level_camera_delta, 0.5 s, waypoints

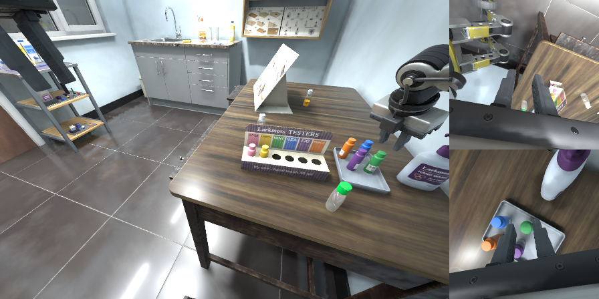R 452 258 352, 40 91 15, 35 0 -94, 26. L -244 63 239, 25 97 -7, 20 2 98, 26. Base. Camera 376, 0 63 78, 100 0 0

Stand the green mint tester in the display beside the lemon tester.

R499536500500500500500 L500500500 B500500500
